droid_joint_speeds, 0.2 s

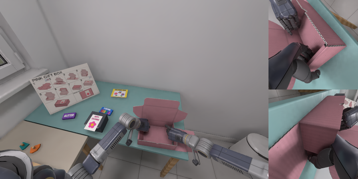R joints 61 66 -131 85 43 5 -50, 510 -179 750, 78 -1 -63, -6 99 -10, 0, tips 17 38 123, 21 50 125, 4 49 123, -12 47 120, -28 89 109. L joints 18 17 -46 87 21 -65 -67, 493 37 763, 44 23 -87, -12 97 20, 39, tips 16 -24 124, 21 -80 125, 4 -76 125, -12 -70 122, -28 -75 110. Torso joints 577. Base. Camera 115 14 1446, 74 13 -66, 17 -99 0

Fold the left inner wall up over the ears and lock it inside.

[-0.09, 0.15, -0.13, -0.05, 0.08, 0.24, 0.18, 1.00, 0.000, 0.000, 0.000, 0.000, 0.000, 0.000, 0.000, 0.000, 0.000, 0.000, 0.000, 0.000, 0.000, 0.000, 0.000, 0.02, -0.01, 0.01, 0.02, 0.00, -0.02, -0.02, 0.62, 0.000, -0.006, 0.002, 0.000, 0.000, 0.000, 0.000, -0.008, 0.007, -0.005, -0.011, 0.001, 0.000, 0.011, 0.000, 0.001, 0.000, 0.000, 0.00]
